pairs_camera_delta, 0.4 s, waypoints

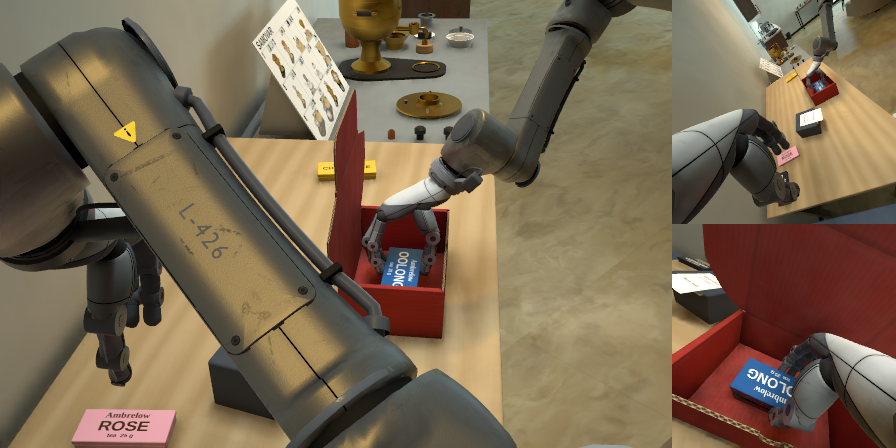R 104 66 1191, -1 95 31, -98 -7 20, 51, tips 13 16 134, 25 82 135, 7 83 135, -11 83 131. L -158 88 584, 4 86 51, 3 51 -86, 51, tips 13 -17 134, 25 -84 135, 6 -85 135, -11 -85 131. Base. Camera 1493, -4 -86 -51

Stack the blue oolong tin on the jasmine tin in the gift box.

R: position x=+0 y=+1 z=+0 grip=+2 thumb thumb_x=+0 thumb_y=-1 thumb_z=+0 index index_x=+0 index_y=+1 index_z=+0 middle middle_x=+0 middle_y=+1 middle_z=+0 ring ring_x=+0 ring_y=+1 ring_z=+0 | L: position x=+0 y=+0 z=+0 grip=+1 thumb thumb_x=+0 thumb_y=+0 thumb_z=+0 index index_x=+0 index_y=+0 index_z=+0 middle middle_x=+0 middle_y=+0 middle_z=+0 ring ring_x=+0 ring_y=+1 ring_z=+0
